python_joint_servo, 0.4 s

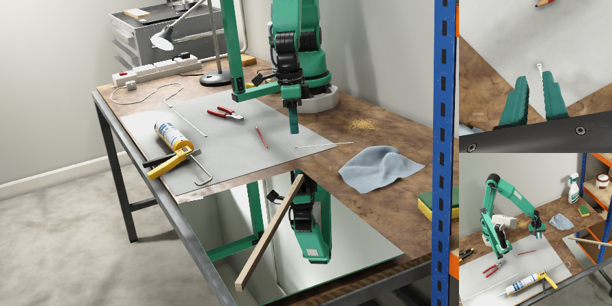R joints 36 15 129 33 -101, 283 -209 62, 4 -3 -100, -90 43 -5, 18. Camera 1461 -786 579, -87 29 -40, 37 92 -14
arm.servo_j([0.636, 0.268, 2.245, 0.582, -1.760])
arm.gripper.move(0.018)

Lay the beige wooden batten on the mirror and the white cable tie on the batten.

arm.servo_j([0.642, 0.387, 2.253, 0.483, -1.782])
